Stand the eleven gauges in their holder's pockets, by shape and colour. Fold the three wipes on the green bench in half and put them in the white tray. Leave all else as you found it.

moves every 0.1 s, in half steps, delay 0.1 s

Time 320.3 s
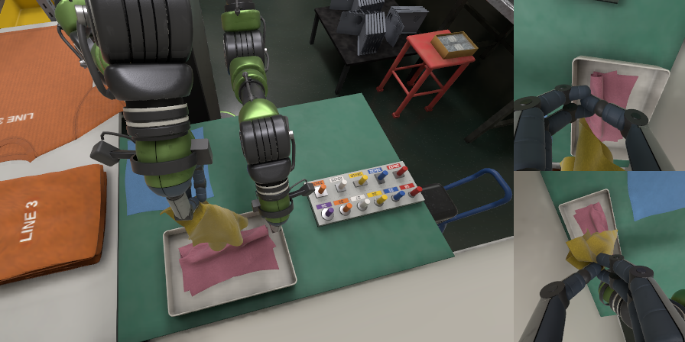C562 R476586289501600496495504600000t500493646i512505648m488503647e429580364 L508641297500600500526500403061t500532653i512452648m488456648e492607397

Lt500545493m500469499
Lt500517494i500490498
Lm500497499
Lt500501499
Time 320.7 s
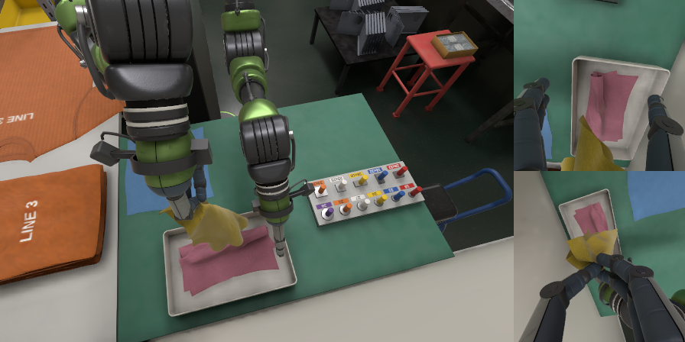C562 R476586289501600496495504600000t500493646i512505648m488503647e429580364 L508641297500600500526500403126t500575646i512427647m488425647e492607397

hold
hold
Lt500499500i500501500m500501500
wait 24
Lt500496500i500504500m500504500
L498498500t500488500i500512500m500512500
L498500498498498502500
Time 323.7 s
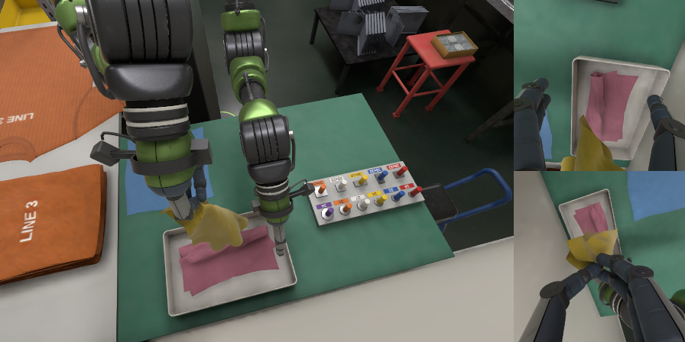C562 R476586289501600496495504600000t500493646i512505648m488503647e429580364 L508641297500600500526500403126t500572646i512429647m488429647e492607397

L496502498t500490499i500510499m500511499
L496502496496496504500t500490499i500510499m500511499
L496504496496496506500t500489500i500511500m500511500
L497504492493496508500t500488500i500512500m500512500
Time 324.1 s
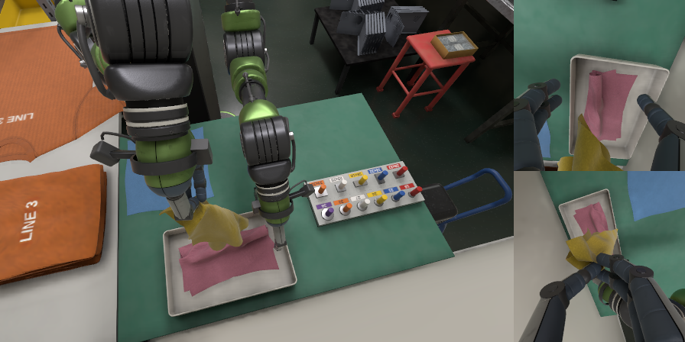C562 R476586289501600496495504600000t500493646i512505648m488503647e429580364 L508641296499600499527499404097t500558645i512444647m488445646e492607397

L497506492493496509500t500488500i500512500m500513500
L497506490491496509500t500488500i500512500m500512500
L495508490491494511500t500488500i500512500m500512500
L495508488489494511500t500488500i500512500m500512500
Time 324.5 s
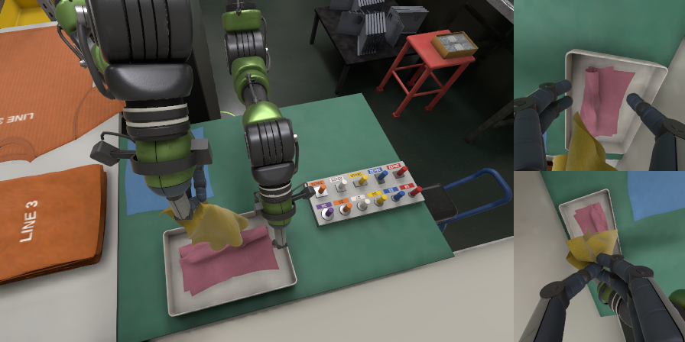C562 R476586289501600496495504600000t500493646i512505648m488503647e429580364 L507643294493600494530496405065t500542646i512460647m488460647e493608398

L495508486489492511500t500488500i500512500m500512500
L495508486489494511500t500488500i500512500m500512500
L493510485489494513500t500488500i500512500m500512500
L495510486489494513500t500488500i500512500m500512500
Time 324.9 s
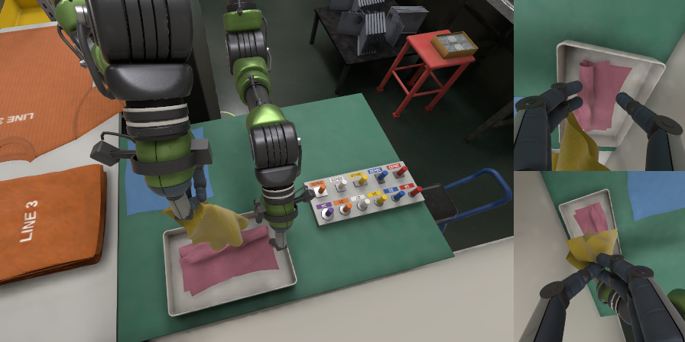C562 R476586289501600496495504600000t500494646i512505648m488503647e429580364 L507644291487598488534493406036t500527646i512474647m488475647e494608398

L495512488489492513500t500488500i500512500m500512500
L495512488489492513500t500498500i500502500m500501500
L495514488489492513500t500493497i500506498m500505498
L495514490489492513500t500498500i500502500m500502500
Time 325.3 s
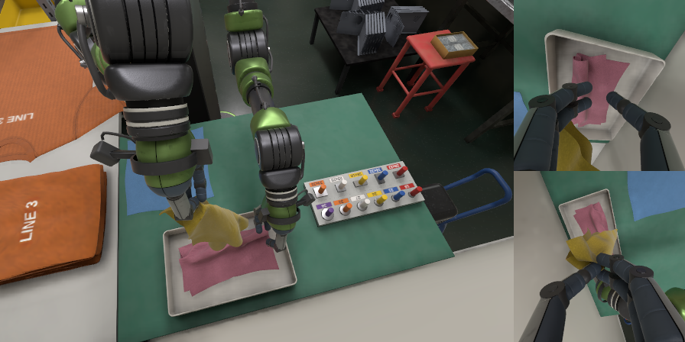C562 R476586289501600496495504600000t500494646i512505648m488503647e429580364 L506646289481597483538491408020t500519646i512482647m488482647e494608399

L495514490489494513500t500493498i500506499m500506499
L497516492489494513500t500490497i500508498m500508498
L496518494489494513500t500499501i500502501m500502501
L496520496489492511500t500500501i500501500m500501500
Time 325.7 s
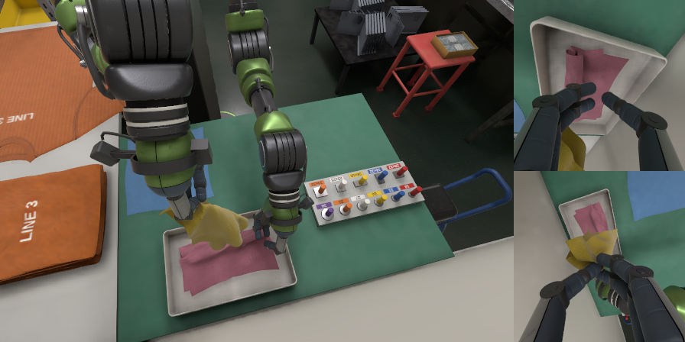C562 R476586289501600496495504600000t500494646i512505648m488503647e429580364 L505649287475594477542489410004t500510643i512489645m488489645e495609400

L496520496489492511500t500496499i500504499m500504499
L496518498489492513500t500502501i500499500m500499500
L498518498489494513500m500498501
L498520500489494511500
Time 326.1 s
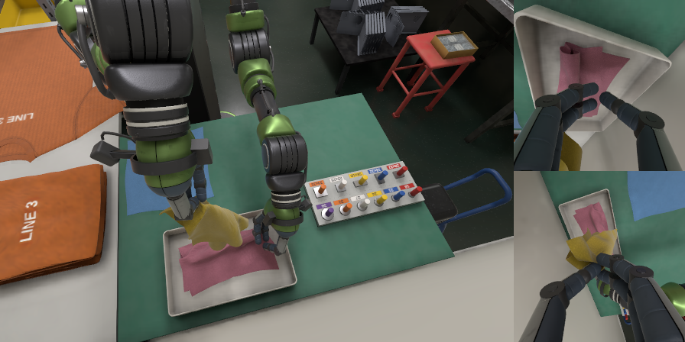C562 R476586289501600496495504600000t500494646i512505648m488503647e429580364 L505652286470591470546486412004t500510644i512490645m488490645e495611403

L498520500491494509500
L496520500
L496518498
L496520498
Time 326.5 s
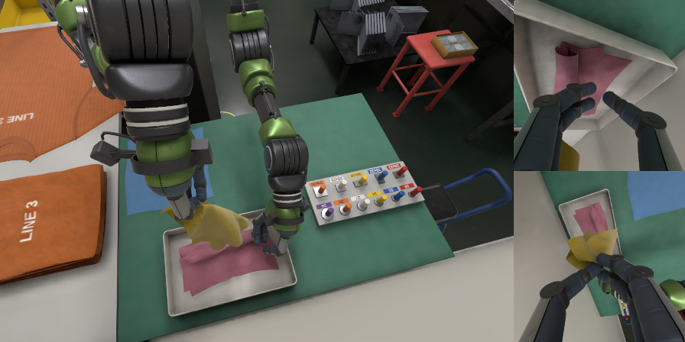C562 R476586289501600496495504600000t500494646i512505648m488503647e429580364 L505656286466588465550485414009t500513645i512488646m488488646e495612405

L498520498
L498520500
L498518500
L498518500
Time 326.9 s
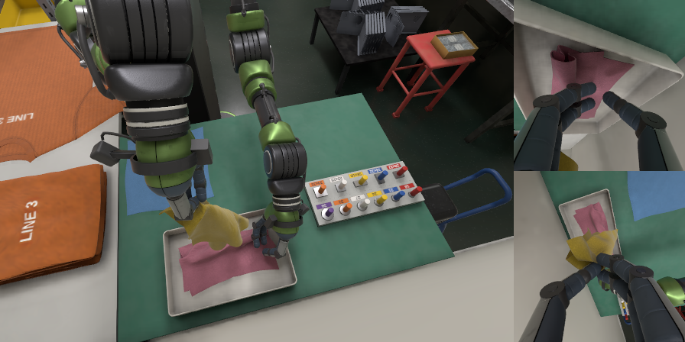C562 R476586289501600496495504600000t500494646i512505648m488503647e429580364 L505659285466588465550485414009t500513645i512488646m488488646e495611404

L498516500
L498516500
L498516502
L498514502
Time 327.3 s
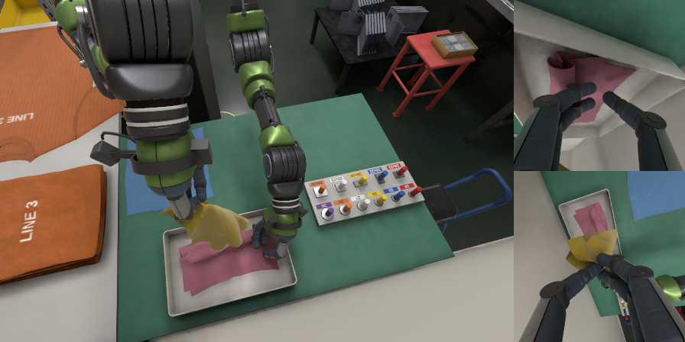C562 R476586289501600496495504600000t500494646i512505648m488503647e429580364 L505662285466588465550485414009t500513645i512488646m488488646e495611404

L498510502
L498510502
L498508502
hold
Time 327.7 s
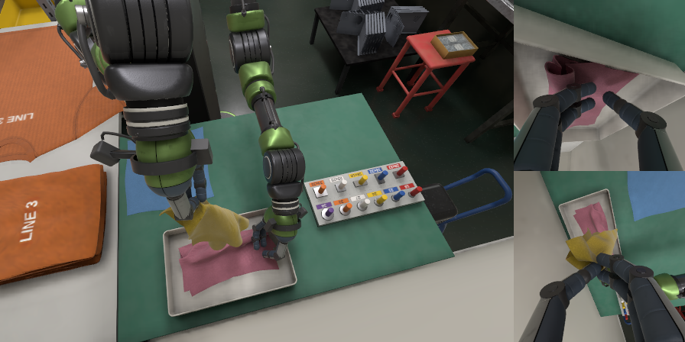C562 R476586289501600496495504600000t500494646i512505648m488503647e429580364 L505664285466588465550485414009t500513645i512488646m488488646e495611404

L498502502
hold
hold
hold
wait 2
